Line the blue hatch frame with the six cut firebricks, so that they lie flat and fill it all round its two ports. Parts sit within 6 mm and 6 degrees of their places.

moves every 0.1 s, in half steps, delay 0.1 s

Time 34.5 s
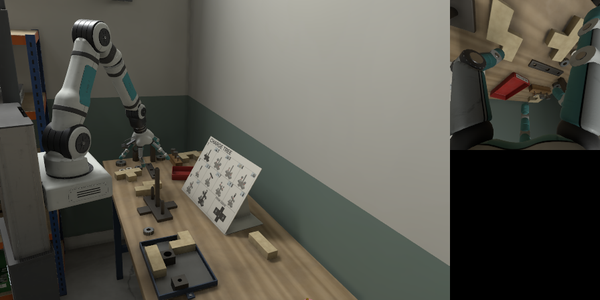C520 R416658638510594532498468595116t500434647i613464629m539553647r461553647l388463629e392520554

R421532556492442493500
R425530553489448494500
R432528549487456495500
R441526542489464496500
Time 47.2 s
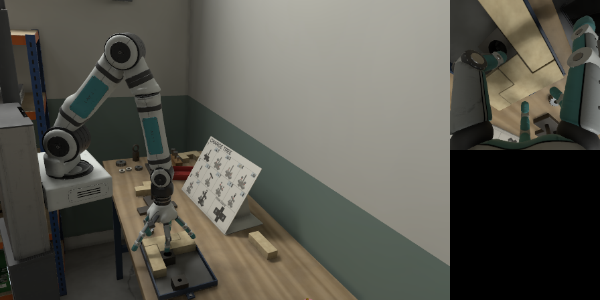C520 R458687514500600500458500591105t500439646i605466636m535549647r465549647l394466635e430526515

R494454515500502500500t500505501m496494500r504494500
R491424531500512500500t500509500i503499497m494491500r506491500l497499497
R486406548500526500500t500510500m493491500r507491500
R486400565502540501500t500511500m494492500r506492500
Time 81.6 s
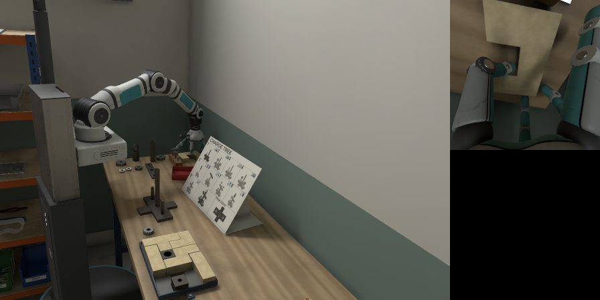C520 R467691742500600500523500597062t500461646i613463629m523532646r477531646l387463629e418574670

Rt500504501m498497501r502497501
Rt500504501m498497501r502497501
Rt500504500m497496500r503497500
Rt500506500m496495500r504496500
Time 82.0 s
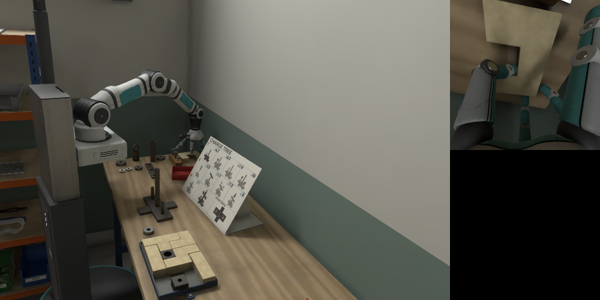C520 R467691741500600500523500597053t500466647i613463629m521528647r479528647l387463629e418574670

Rt500501500m496495500r503495500
Rt500504499m498497499r502497499
Rt500513494i497501503m493491495r506492495l504501503
Rt500522490i494502505m489486492r511486492l506502505
Rt500524488i493503506m488483490r512484491l506502505
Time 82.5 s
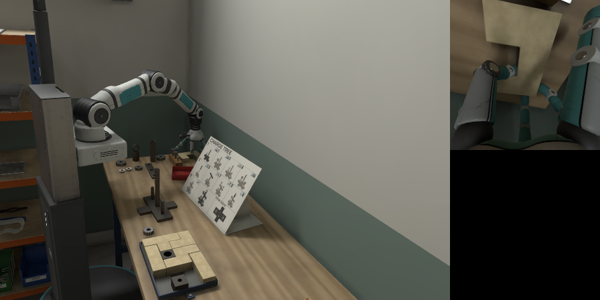C520 R467692742500600500523500597049t500468647i612463630m519526647r481526646l390464631e418574670

Ri494502505l506502505
Rt500522489i494502505l506502505
Ri494502505m488484491l506502504
Ri494502504l506502504
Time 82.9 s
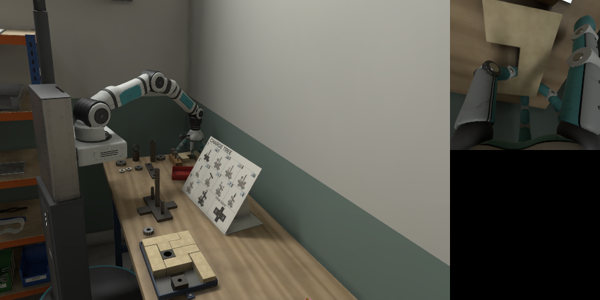C520 R467692742500600500523500597048t500469646i604466637m519526646r481526646l397466637e418574670

Ri495502503r512484491l506502504
Rl506502504
Ri495502503l507502504
Ri494502503
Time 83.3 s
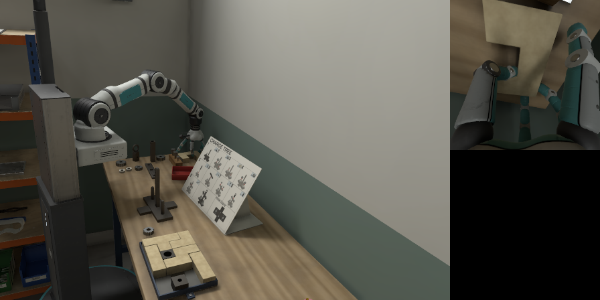C520 R467692742500600500523500597048t500469646i597469641m519526646r481526646l405469642e418574670

R499494497l504502502
Ri496501502l503502502
Ri496501502l503501501
hold
R500494496
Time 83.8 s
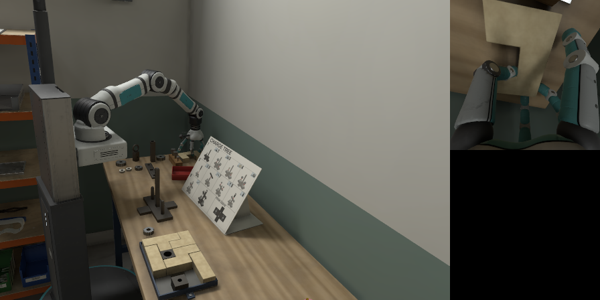C520 R467691742500600500523500597048t500469646i590471645m519526646r481526646l411471645e418574670

R505472493
R514444492r513485492
R523424485506500496500
R527416478512502492500
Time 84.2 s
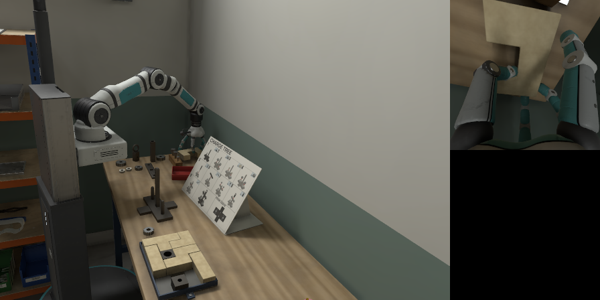C520 R470682740502600502523498597048t500469646i589471645m519526646r481526646l411471645e418567667

R527416474523502483500
R526424471532502476500
R525422460531502475500
R530408449520502482500
